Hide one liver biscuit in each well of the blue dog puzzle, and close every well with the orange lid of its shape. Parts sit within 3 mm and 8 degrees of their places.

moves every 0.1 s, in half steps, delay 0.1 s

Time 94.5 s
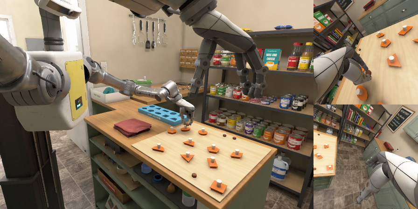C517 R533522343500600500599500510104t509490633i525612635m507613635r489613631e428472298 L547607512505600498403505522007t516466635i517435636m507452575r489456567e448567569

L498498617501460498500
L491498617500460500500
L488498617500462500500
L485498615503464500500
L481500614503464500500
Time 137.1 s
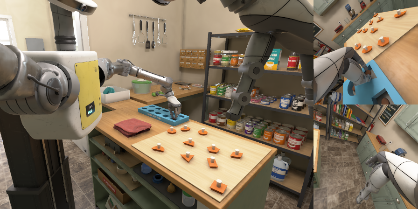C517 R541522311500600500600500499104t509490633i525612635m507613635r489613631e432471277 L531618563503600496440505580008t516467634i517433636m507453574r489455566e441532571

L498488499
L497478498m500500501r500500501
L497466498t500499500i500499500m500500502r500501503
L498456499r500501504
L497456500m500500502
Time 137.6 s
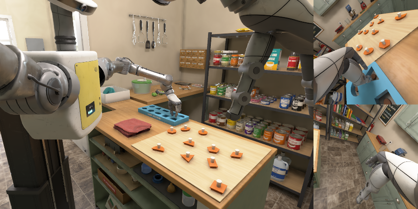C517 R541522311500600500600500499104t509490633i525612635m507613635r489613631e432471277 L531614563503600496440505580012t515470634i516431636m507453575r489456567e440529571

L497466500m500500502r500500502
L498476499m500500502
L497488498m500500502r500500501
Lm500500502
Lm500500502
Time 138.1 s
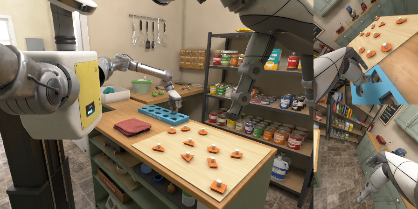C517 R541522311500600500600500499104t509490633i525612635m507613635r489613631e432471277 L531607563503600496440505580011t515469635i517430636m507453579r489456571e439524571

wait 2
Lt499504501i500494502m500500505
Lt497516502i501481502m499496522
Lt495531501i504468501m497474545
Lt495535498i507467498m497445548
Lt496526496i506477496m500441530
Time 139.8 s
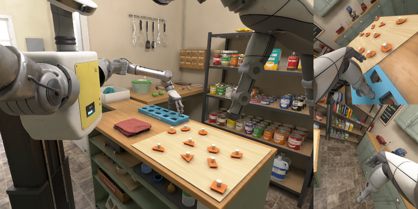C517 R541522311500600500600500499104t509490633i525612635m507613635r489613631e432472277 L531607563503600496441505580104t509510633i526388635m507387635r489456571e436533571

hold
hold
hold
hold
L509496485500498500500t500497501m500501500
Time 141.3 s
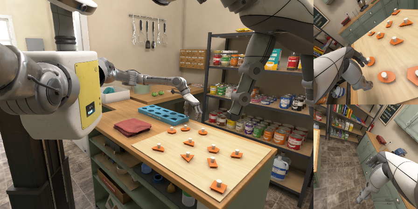C517 R541522311500600500600500499104t509490633i525612635m507613635r489613631e432472277 L558607532501600499425501567055t513485634i525412636m507414636r489456571e453550566

L547498443500484500500t500498500i500505500m500505500
L541500450501486498500t500498500i500505500m500503500
L536504457501490498500t500501500
L527508465501494498500t500497499i500504499m500502499r500500499
L519510475500496500500t500499500i500501500m500501500r500500501
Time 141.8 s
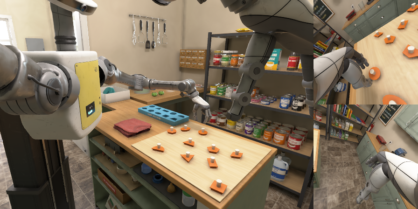C517 R541522310500600500600500499104t509490633i525612635m507613635r489613631e432472277 L570607519500600500418500557041t514479634i525422636m507422635r489456571e465556559

L511512486i500501500
L502514497t500498500i500501500m500501500r500500499
Lt500498500i500500499m500499500r500501500
L496502499i500499500m500499500r500501500
Li500499500m500499500r500500501
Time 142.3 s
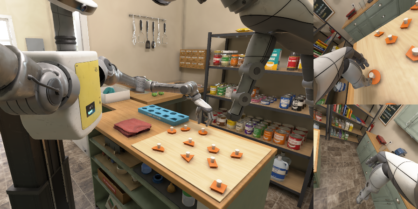C517 R541522310500600500600500499104t509490633i525612635m507613635r489613631e432472277 L572610517499600500417499556038t514476634i525423635m507422635r489457571e468560557

hold
L498502499t500499500i500502500m500502500
L499522502t501496500i500505500m500505500
L500542503501500498500
L500546503t501496500i500505500m500505500
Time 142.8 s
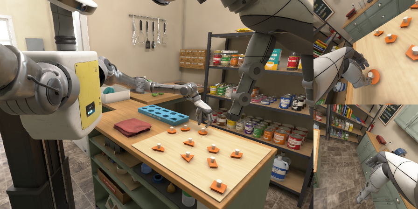C517 R541522310500600500600500499104t509490633i525612635m507613635r489613631e432472277 L572614516499600500417500556033t515474634i525426635m507425635r489457572e468561556

L499536502t501497500i500505500m500505500
L497522500t500497500i500505500m500505500
L497510500t500497500i500505500m500505500
L497502500t501497500i500505500m500505500
Lt501496500i500505500m500505500
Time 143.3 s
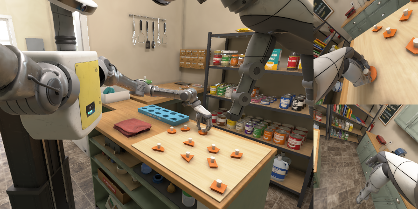C517 R541522310500600500600500499104t509490633i525612635m507613635r489613631e432472277 L572621517500600500417500556020t515469634i526433635m507433635r489457572e468565555

Li500505500m500505500
Lt501496500i500505500m500505500
Lt501496500i500506500m500505500
Lt500501500i500504500m500503500
Lt500496499i499502499m500502499r500500499
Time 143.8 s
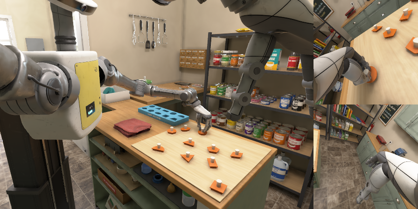C517 R541522310500600500600500499104t509490633i525612635m507613635r489613631e432472277 L572621517500600500417500556011t516466634i526440636m507439636r489457572e468565555

Lt501491497i499503498m500503498r500500497
L497496500t501486496i499504498m500504497
L498480499t501488497r500500497
L496458502498498499500t501489497i499506498m499506497r500500497
L489436514498486499500t501490498r500500497
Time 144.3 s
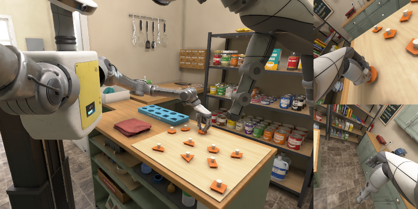C517 R541522310500600500600500499104t509490633i525612635m507613635r489613631e432472277 L572619517500600500417500556008t516464634i526440636m507439635r489457568e468564555

L477428530500474500500t500490498r500500497
L459436554500468500500t500490498r500499497
L444454576500466500500t500490497m500505498r500499497
L437476588500466500500t500490497r500499497
L435492591500466500500t500490497r500499497
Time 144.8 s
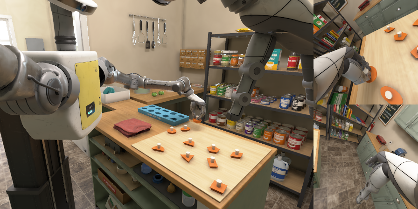C517 R541522310500600500600500499104t509490633i525612635m507613635r489613631e432472277 L563604530501600500406501534008t516464634i526440636m506440635r489456563e457555563

L435500591500464500500t500490497
L435500591500464500500t500491497r500499499
L435500591500464500500t500491497r500499499
L435500591500462500500t500490497
L434498593500462500500t500490497
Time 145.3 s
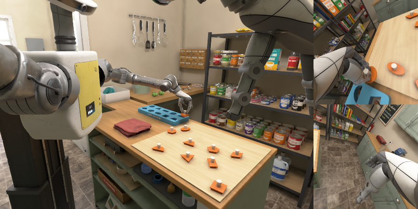C517 R541522311500600500600500499104t509490633i525612635m507613635r489613631e432472277 L547604554502600500400502502008t516464634i526440635m506440635r489454560e436546569

L432498592502462501500t500490497
L435500591502462501500t500490497
L435500591502460501500t500490497e444508495
L434500593502460501500t500490497
L432500592502460501500t500490497
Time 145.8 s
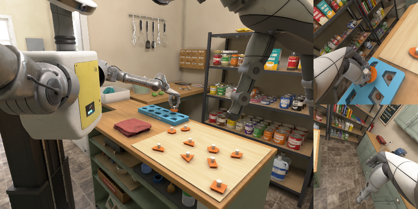C517 R541522311500600500600500499104t509490633i525612635m507613635r489613631e432472277 L531604579502600500406502467008t516464634i526440636m506440635r489454560e419543570

L434500593502460501500t500490497
L435500591503460500500t500490497
L433500590503460500500t500490497
L433500590502460501500t500490497
L434500593502460501500t500490497
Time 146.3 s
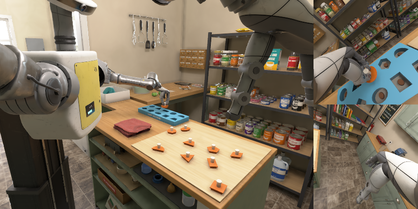C517 R541522311500600500600500499104t509490633i525612635m507613635r489613631e432472277 L514604603502600501423502436008t516464634i526440636m506440635r489454560e407546568

L435500591502462501500t500490497e484504495
L437502585502462501500t500490497e490500497
L442500579502462501500t500490497e497506498
L447502573502464501500t500490497e504512498
L453504565502464501500t499490497e508512499
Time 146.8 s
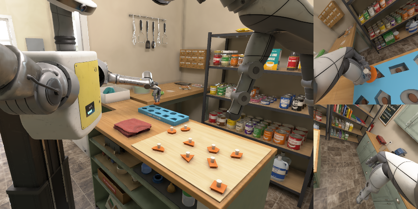C517 R541522311500600500600500499104t509490633i525612635m507613635r489613631e432472277 L499604626501600502449502414008t516464634i526440636m506440635r489454560e404547567

L459508554503464500500t499490497i498507498
L466516544502466501500t499490497
L474522533502466501500t499490497
L484526521502468501500t499490497
L491524508502480501500t499490497
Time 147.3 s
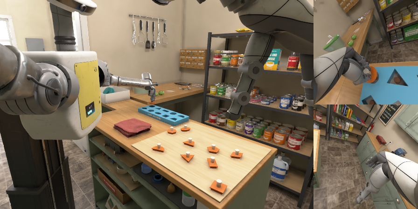C517 R541522311500600500600500499104t509490633i525612635m507613635r489613631e432472278 L490607639501600503478503403008t516464634i526440636m506440635r489454560e407551566

L496520499t499490497
L497512498t499490497
Lt499490497
Lt499490497
Lt499490497
Lt499490497
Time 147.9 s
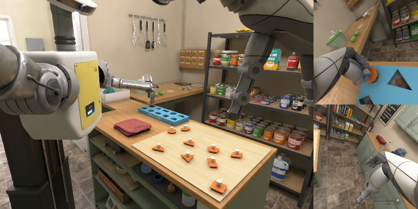C517 R541522311500600500600500499104t509490633i525612635m507613635r489613631e432472277 L490611640500600503483503401008t516464634i526440636m506440635r489454560e409554566

Lt499490497
L498496496t499490497
Lt499490497
Lt499490497
Lt499490497m500504498
Lt499490497
Lt499490497
L498500499501500498500t499490497
L500508497506500499500t498490497
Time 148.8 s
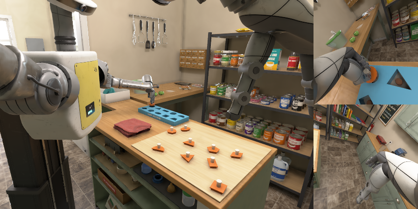C517 R541522311500600500600500499104t509490633i525612635m507613635r489613631e432472278 L490611639500600503483503401008t516464634i526440636m506440635r489454560e409554566

L500514497506502499500t498490497
L500514497t498490497
L498514499t498490497
L498514499t498490497
L498512499t498490497
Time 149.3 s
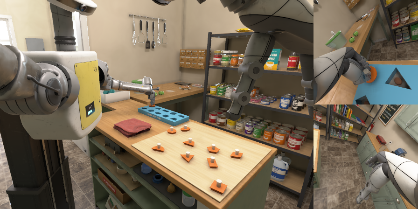C517 R541522311500600500600500499104t509490633i525612635m507613635r489613631e432472278 L490615639501600506482506402008t516464634i526440636m506440635r489454560e409557565

L497504498501500498500t498490497
Lt498490497
Lt498490497
Lt498490497i498506497
Lt498490497
Lt498493498i499505498m500503499
L498498499t499498500i500502500m500501500
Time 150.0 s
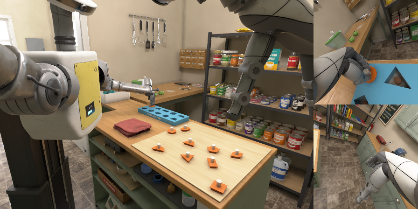C517 R541522311500600500600500499104t509490633i525612635m507613635r489613631e432472278 L490617639501600506482506402008t516464634i526440635m506440635r489454560e409558564

L498496499t500501500i500500501m500499500
L498496499
L498496499t500501500i500499500m500499500
L498494499i500499499m500499500
L498492499t500503500i500497499m500497500
L498486499t499506500i500491499m500490500r500501503
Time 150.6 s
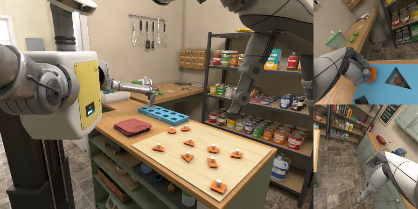C517 R541522311500600500600500499104t509490633i525612635m507613635r489613631e432472278 L490616640501600506482506402012t516466634i526438636m506438635r489454560e409558565

L497478498t499509500i500487500m500488500r500502506
L497468498t498510500i500486500m500488500r500502508e497476508
L499462494i500492500r500502507
L510470480500502500500t500503500r500501505
L520486460500506500500t500499500r500500503
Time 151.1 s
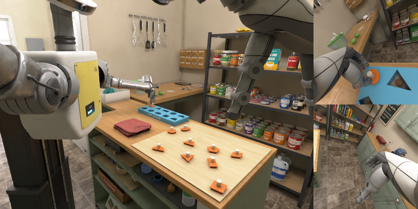C517 R541522311500600500600500499104t509490633i525612635m507613635r489613631e432471277 L491610639501600506482506402039t514478634i526423635m506423635r489457569e408554566

L535494438500508500500
L544492420499508502500
L552490409499510502500e512504501
L555492401500512500500e516504502
L558494398498514499500e519506502
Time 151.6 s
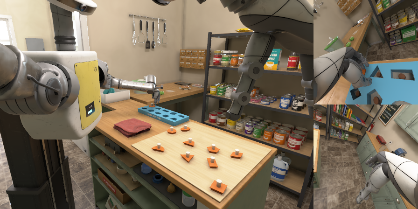C517 R541522311500600500600500499104t509490633i525612635m507613635r489613631e432471278 L501608620501600506475507403038t514476634i526423635m506423635r489456571e408555565

L558496398497516500500
L558496398497518500500
L558498398497520500500
L558498398497522500500e536508502
L559498399497526500500e540506503
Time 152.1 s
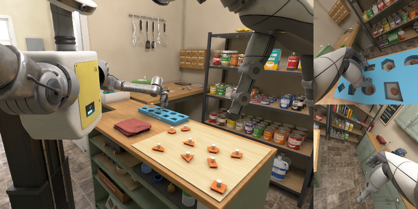C517 R541522311500600500600500499104t509490633i525612635m507613635r489613631e432471278 L516608594502600506460506408038t514476634i526423635m506423635r489456571e414558565

L559496399497528500500e542508502
L558498398497530500500e544512498
L558498398497534500500e547512498
L558498398497536500500e548514497
L557498400497536500500e552514495
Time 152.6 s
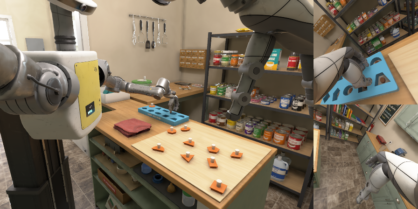C517 R541522311500600500600500499104t509490633i525612635m507613635r489613631e432471277 L531608567502600504437505422038t514476634i526423635m506423635r489456571e426560565

L558496401497538500500e556514493
L559498399497540500500e557516491
L559498399496540499500
L558498398496540499500
L557498400497540500500
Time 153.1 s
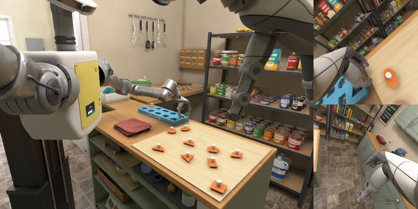C517 R541522310500600500600500499104t509490633i525612635m507613635r489613631e432472277 L547608541502600502415503448038t514476634i526423635m506423635r489456571e440564563

L558498398497540500500
L559498399497540500500
L559498399497538500500
L559496399498536499500
L559498399498534499500
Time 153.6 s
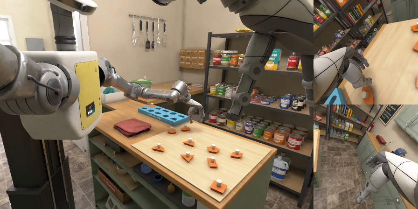C517 R541522310500600500600500499104t509490633i525612635m507613635r489613631e432472277 L562608515501600501402501480038t514476634i526423635m506423635r489456571e458569556

L558498398500532500500
L558498398500530500500e582506452
L559498399497528500500
L558496401497526500500
L555496401498522499500
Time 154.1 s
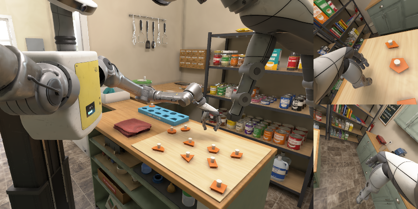C517 R541522310500600500600500499104t509490633i525612635m507613635r489613631e432472277 L577608488500600500400500507038t514476634i526423635m506423635r489456571e479572544

L556498404500520497500
L552498409498518499500
L548498418500514500500
L542498426500512500500
L536500437498510499500
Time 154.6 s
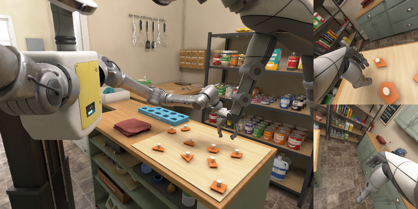C517 R541522310500600500600500499104t509490633i525612635m507613635r489613631e432472277 L591608464499600501403499523038t514476634i526423635m506423635r489456571e497573527

L531500446498510499500
L526502457500508497500
L520504465500508497500
L510510480
L502512494
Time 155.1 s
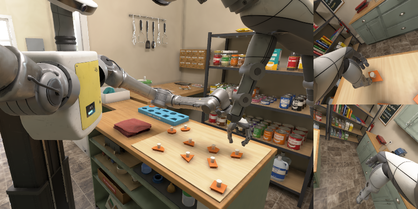C517 R541522310500600500600500499104t509490633i525612635m507613635r489613631e432472277 L598609452500600500405499531038t514476634i526423635m506423635r489456571e505572515

L498510503
hold
hold
L499498502
L499502502t500498500i500501500m500502500
L499520504t501495500i500504500m500505500
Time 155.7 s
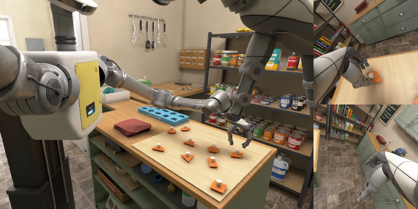C517 R541522310500600500600500499104t509490633i525612635m507613635r489613631e432472277 L598611451500600500405500531038t514476634i526423635m506423635r489456571e505573514

L500540510t501495500
L500546510t501495500i500504500m500505500
L498540506t501496500i500505500m500505500
L497524500t501496500m500505500
L497510500t501496500i500505500m500505500
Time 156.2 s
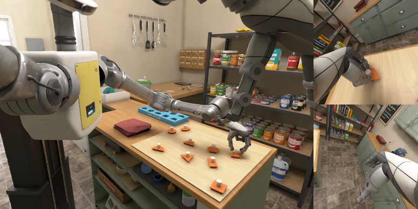C517 R541522310500600500600500499104t509490633i525612635m507613635r489613631e432472277 L599620453500600500405500531025t515470634i526428635m506429635r489456571e503576513

Lt501496500i500505500m500505500
Lt501496500i500505500m500505500
Lt501496500i500505500m500505500
Lt501496500i500505500m500505500
Lt500501500i500505500m500506500
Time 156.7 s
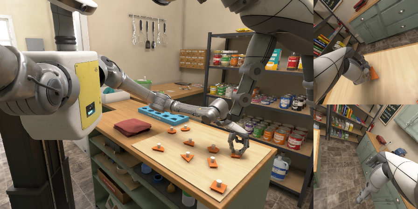C517 R541522310500600500600500499104t509490633i525612635m507613635r489613631e432472277 L599621452500600500405500531012t516464634i526436635m506437636r489456571e503577513

Lt500497499i499501499m500501499
Lt501491498i499502499m500502498r500500498
Lt502485495i499503498m500503497r500500497
Lt501488496r500500497
Lt501489497i499507498m500506498r500500497
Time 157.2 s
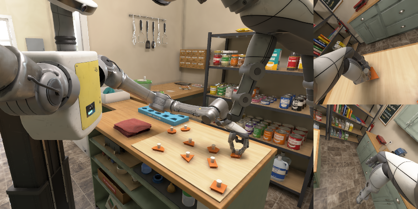C517 R541522310500600500600500499104t509490633i525612635m507613635r489613631e432472277 L599621452500600500405500531009t516462634i526437636m507439635r489456569e503577513

L498498503t500491498r500500497
L496498505t500491498r500500497
Lt501490497r500499497
Lt501489496r500499497
Lt501489496r500499497
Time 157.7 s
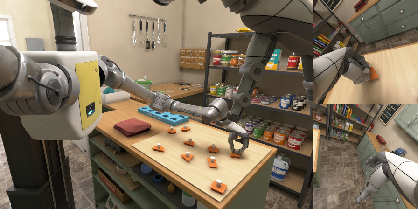C517 R541522310500600500600500499104t509490633i525612635m507613635r489613631e432472277 L598621453500600500405500531008t516462634i526438635m507439635r489456565e503577513

Lt501489497r500499497
L499488502t501489497
L499468502t501489497r500499499e508482506
L495446514500496500500t501489497r500499499e509472517
L487428530500492500500t501490497
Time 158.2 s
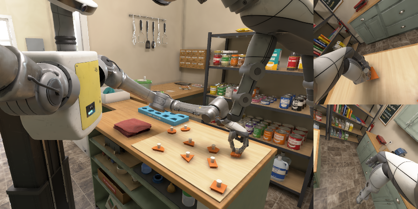C517 R541522310500600500600500499104t509490633i525612635m507613635r489613631e432472277 L599618453500600500405500531008t516462634i526438636m507439635r489454561e503576514

L476430557500488500500t501490497
L467446583500486500500t501490497
L459470602499484502500t501490497
L457486608499482502500t501490497
L453498610499480502500t501490497
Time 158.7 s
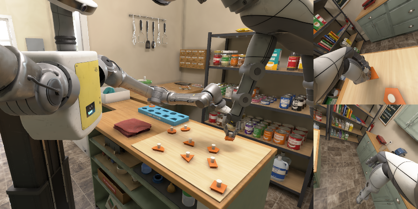C517 R541522310500600500600500499104t509490633i525612635m507613635r489613631e432472277 L593604469501600500402501520007t516462634i526438636m507440635r489454560e498571527

L452500609500480500500t501490497
L450500608500478500500t501490497
L448498607502476501500t501490497e435486558
L446500607502474501500t501490497e435484556
L445500604500472500500t501490497
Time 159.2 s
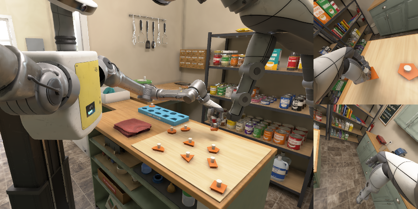C517 R541522310500600500600500499104t509490633i525612635m507613635r489613631e432472277 L581604497501600500400501501007t516462634i526438636m507440635r489454560e481569545

L442500602500470500500t501490497
L441498601502470501500t501490497
L439500599502468501500t501490497
L437500598502466501500t501490497
L436500597500464500500t501490497
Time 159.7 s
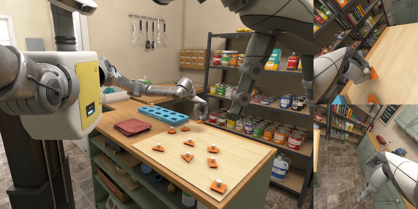C517 R541522310500600500600500499104t509490633i525612635m507613635r489613631e432472277 L567604524502600500403501474007t516462634i526438636m507440635r489454560e461566557

L433498597500462500500t501490497
L431498596502460501500t501490497e436476524
L431500593502460501500t500490497e441474521
L429500592502460501500t500490497
L427500592502460501500t500490497
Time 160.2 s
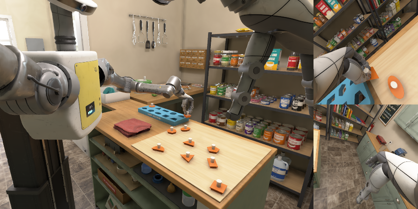C517 R541522311500600500600500499104t509490633i525612635m507613635r489613631e432472277 L550604549502600500418502443007t516462634i526438636m507440635r489454560e443560564

L425500591502460501500t500490497
L425500588502460501500t500490497
L421500586502462501500t500490497
L420500585502462501500t500490497
L417500585502464501500t500490497
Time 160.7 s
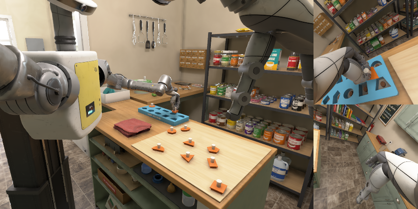C517 R541522311500600500600500499104t509490633i525612635m507613635r489613631e432472277 L531604573502600501442502418007t516462634i526438636m507440635r489454560e427556567

L417500582502466501500t500490497e447486500
L415500581502466501500t500490497
L414500580502468501500t500490497
L412500579502470501500t500490497
L410500577503472502500t500490497
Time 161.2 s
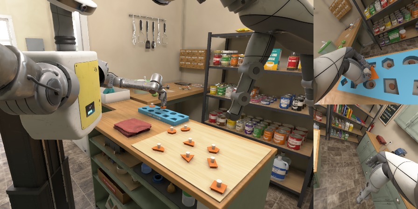C517 R541522311500600500600500499104t509490633i525612635m507613635r489613631e432472277 L510604595502600502470502405007t516462634i526438636m507440635r489454560e411553567

L411500573502474501500t500490497e455496490
L414502570502476501500t500490497e457496490
L419502564502478501500t500490497e460496490
L425502556502480501500t500490497m500504498
L433506547502482501500t500490497
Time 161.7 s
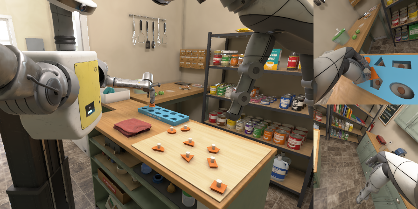C517 R541522311500600500600500499104t509490633i525612635m507613635r489613631e432472277 L489604614501600502492502400007t516462634i526438636m507440635r489454560e399553564

L444510540502484501500t500490497
L454518530502484501500t500490497
L467522520502484501500t500490497
L480524513502488501500t500490497
L492522504t500490497
